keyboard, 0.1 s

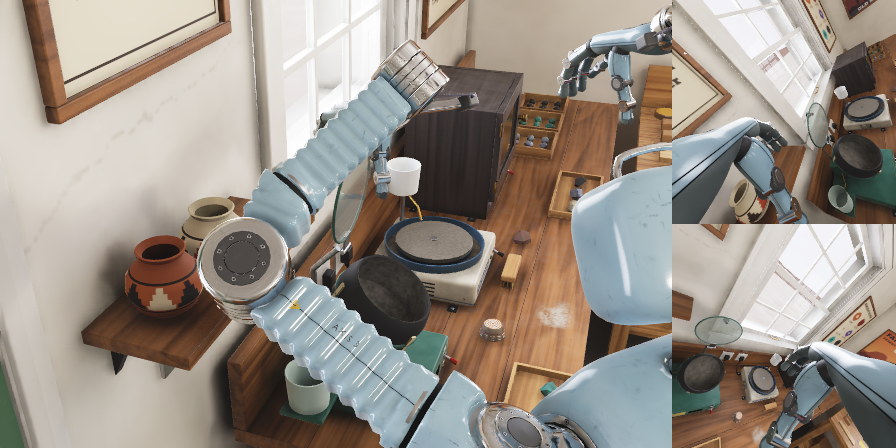R 401 407 1121, 0 100 0, -41 0 91, 108, tips 16 23 126, 25 155 127, 7 155 127, -11 156 122, -28 156 103. L 31 461 993, 0 100 0, 41 0 -91, 108, tips 16 -23 126, 25 -155 127, 6 -155 127, -11 -156 122, -28 -156 103. Camera 1091, 0 49 87, 100 1 0

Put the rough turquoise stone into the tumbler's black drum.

R> w1 thumb 0 1 0 index 0 -1 0 middle 0 -1 0 ring 0 -1 0 little 0 -1 1 L> w1
